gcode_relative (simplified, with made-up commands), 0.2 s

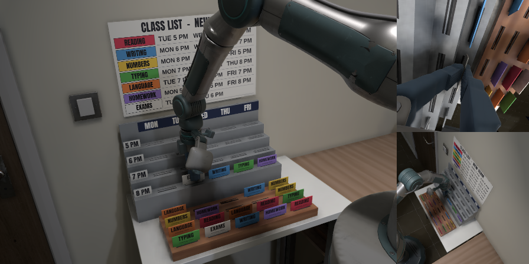R 681 54 82, 5 -2 -100, -98 17 -5, 1. Camera -75 431 591, 81 -43 -39, -49 -87 -7

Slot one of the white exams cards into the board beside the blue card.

G91 G1 X-0.8 Y0.2 Z0.6 A0.0 B0.0 C0.1 S4.3
